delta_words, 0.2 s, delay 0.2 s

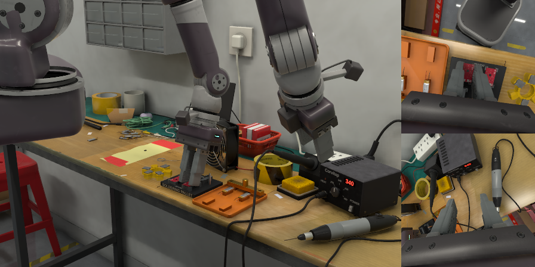R 207 274 818, 32 82 46, 43 31 -85, 44. L -24 416 1001, -22 94 -25, -75 0 66, 19. Base. Camera 451, 0 30 96, 100 0 0

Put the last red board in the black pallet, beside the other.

R right 0 L right 4 down 2 near 3 close 2 B500500500
